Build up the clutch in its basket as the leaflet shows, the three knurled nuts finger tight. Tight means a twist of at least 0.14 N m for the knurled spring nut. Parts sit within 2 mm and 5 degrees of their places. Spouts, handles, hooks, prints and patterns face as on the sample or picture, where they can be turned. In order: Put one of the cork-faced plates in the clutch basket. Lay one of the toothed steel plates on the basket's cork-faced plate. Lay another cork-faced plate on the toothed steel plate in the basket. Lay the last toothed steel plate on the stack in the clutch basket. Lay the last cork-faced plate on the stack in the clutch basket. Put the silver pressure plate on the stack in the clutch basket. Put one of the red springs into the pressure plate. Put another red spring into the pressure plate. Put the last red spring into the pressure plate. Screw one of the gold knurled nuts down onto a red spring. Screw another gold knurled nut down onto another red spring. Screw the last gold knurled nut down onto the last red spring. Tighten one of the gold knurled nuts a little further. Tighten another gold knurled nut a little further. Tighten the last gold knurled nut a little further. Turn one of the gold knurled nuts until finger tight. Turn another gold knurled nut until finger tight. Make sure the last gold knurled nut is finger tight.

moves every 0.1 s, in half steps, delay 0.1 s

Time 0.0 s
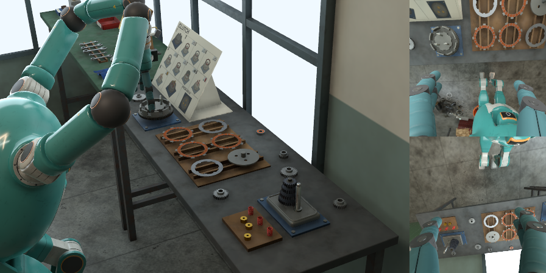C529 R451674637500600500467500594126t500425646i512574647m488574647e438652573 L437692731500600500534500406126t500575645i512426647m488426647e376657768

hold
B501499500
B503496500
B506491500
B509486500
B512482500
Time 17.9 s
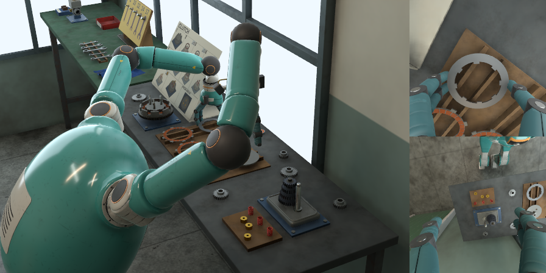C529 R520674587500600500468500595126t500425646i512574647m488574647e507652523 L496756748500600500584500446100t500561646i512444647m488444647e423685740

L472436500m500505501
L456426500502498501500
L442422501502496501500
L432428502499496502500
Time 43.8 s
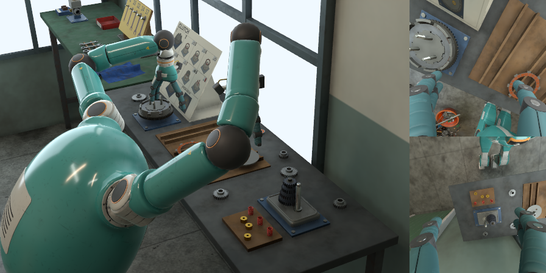C529 R520674587500600500468500595126t500425646i512574647m488574647e507652523 L458731743500600499577499436126t500574646i512428647m488428647e386690736

L546504409
L545512411501498498500
L543524414501498498500
L541538417
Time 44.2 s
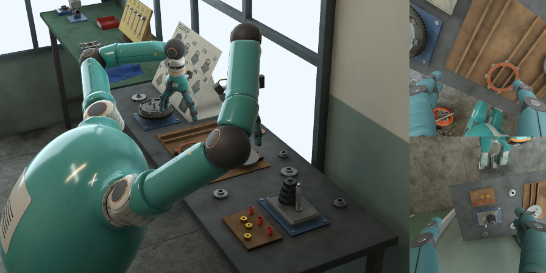C529 R520674587500600500468500595126t500425646i512574647m488574647e507652523 L468732723500600500578500437126t500574646i512428647m488428647e397686738

L538550427498498499500
L530552444
L520548461
L510538478e522494499
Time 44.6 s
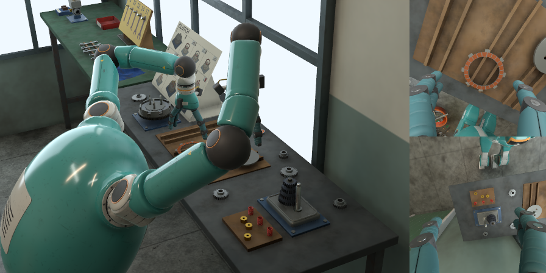C529 R521674587500600500468500595126t500425646i512574647m488574647e507652523 L477742708500600500579500439126t500574646i512428647m488428647e409684739

L504524493
L501510498501500498500
hold
hold
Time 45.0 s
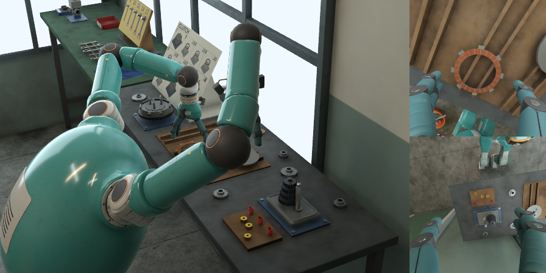C529 R520674587500600500468500595126t500425646i512574647m488574647e507651523 L478748705500600500579500439126t500574646i512428647m488428647e412683739

L500500500
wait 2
L500506500
L500512500
L500522500
L500530500
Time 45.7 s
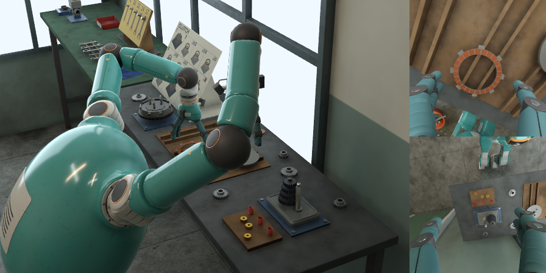C529 R520674587500600500468500595126t500425646i512574647m488574647e507651523 L478749704500600500579500439126t500574646i512428647m488428647e412683739

L500532500
L500530500
L500522500
L500514500
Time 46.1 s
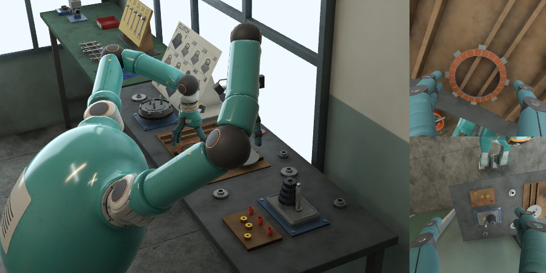C529 R520674587500600500468500595126t500425646i512574647m488574647e507651523 L478756704500600500579500439126t500574646i512428647m488428647e413684740

L500508500
hold
hold
hold
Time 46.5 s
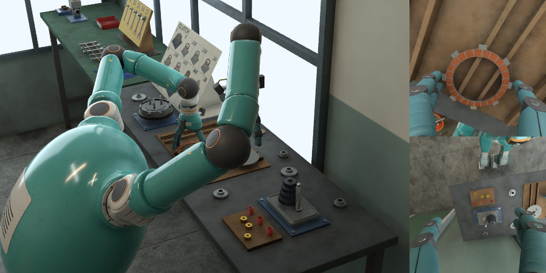C529 R520674587500600500468500595126t500425646i512574647m488574647e507651523 L478758704500600500579500439126t500574646i512428647m488428647e414685740

Lt500492500i500508500m500507500
Lt500488500i500512500m500511500
Lt500489500i500511500m500510500
Lt500499500i500500501m500502499
Lt500500502i500504502m500497500
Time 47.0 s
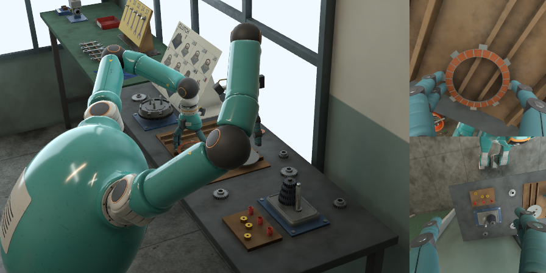C529 R520674587500600500468500595126t500425646i512574647m488574647e507651523 L478758704500600500579500439113t500566645i512433646m488439647e414685740

Lt500496503i500508503m500499501
Lt500492503i500509502m500502502
hold
L500496500t500491501i500509501m500504500
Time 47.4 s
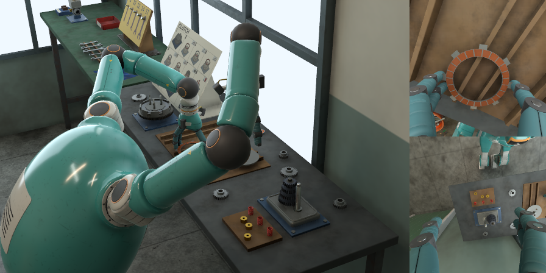C529 R520674587500600500468500595126t500425646i512574647m488574647e507651523 L478758704500600500579500439114t500567647i512433647m488438649e414685740

L500488500i500510502m500503500
L498476503i500511502
L495460509i500512502m500502500
L490444522500498500500
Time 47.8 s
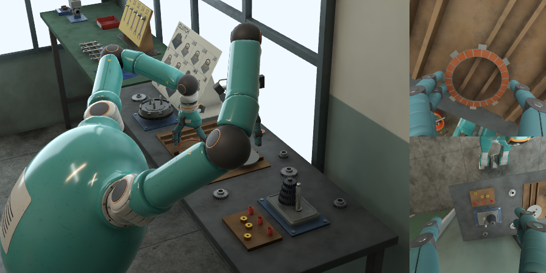C529 R521674587500600500468500595126t500425646i512574647m488574647e507651523 L477754705500600500579500439112t500566646i512433646m488441648e413684740

L481434537500496500500
L473430551500492500500
L468432563499488502500
L462444573499484502500
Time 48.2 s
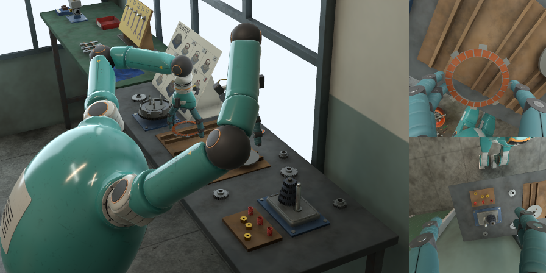C529 R520674587500600500468500595126t500425646i512574647m488574647e507651523 L472738716500600500582499443112t500566646i512434646m488442648e401685739

L458458580500482500500e446522494
L455474585502482501500
L453488588502484501500
L452498590502484501500
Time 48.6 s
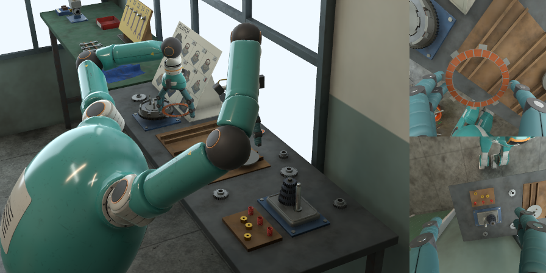C529 R520674587500600500468500595126t500425646i512574647m488574647e507652523 L464731732500600500588499453112t500566646i512434646m488442648e392688738

L454500591502482501500
L455500589500482500500
L452500590500482500500e475514492
L453500588502484501500
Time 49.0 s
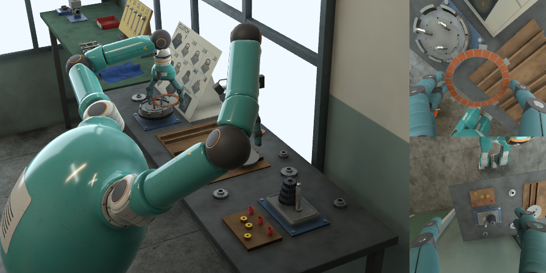C529 R520674587500600501468499595126t500425646i512574647m488574647e507652523 L453731752500600499594499465112t500566646i512434646m488442648e383691735

L456500588502486501500
L459504578502490501500
L467510564502494501500
L477516547
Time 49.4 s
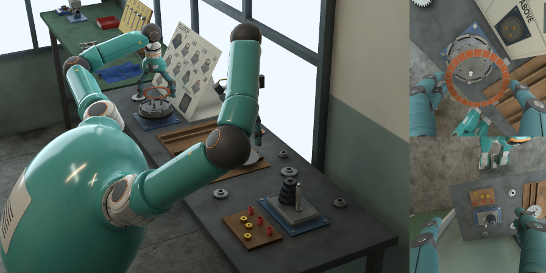C529 R520674587500600500468500595126t500425646i512574647m488574647e507652523 L443732770500600499597500474112t500566646i512434646m488442648e381692734

L488518525e499510502
L495514509e499510502
Le498502499
hold
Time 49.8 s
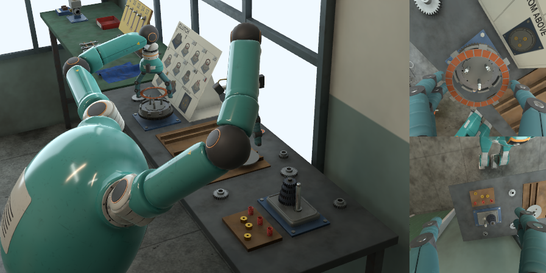C529 R520674587500600500468500595126t500425646i512574647m488574647e507651523 L441735775500600500597500475112t500566646i512434646m488442648e380693734

hold
hold
hold
L502508501499500497500
L502518501
